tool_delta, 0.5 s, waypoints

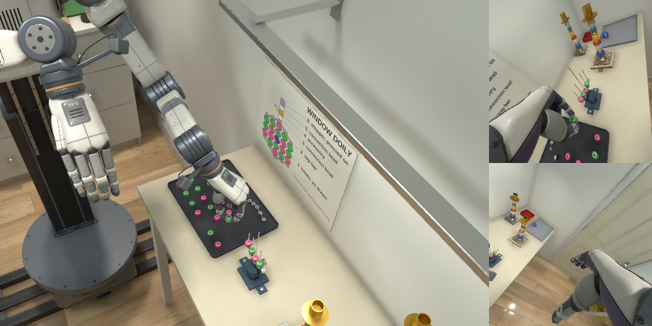R -215 601 523, 0 100 0, 47 0 -88, 96, tips 15 -12 123, 21 106 124, 4 106 125, -13 107 122, -28 104 102. L 14 940 669, -3 100 -8, -95 0 31, 5, tips 15 -33 124, 16 -60 125, 7 -45 63, -10 -42 57, -22 -42 51. Camera 1095, 4 74 67, 100 -6 0

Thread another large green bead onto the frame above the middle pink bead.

R500500500500500500500 L552424423500500497495t501489497i501510497m500500500r500500500l501501500
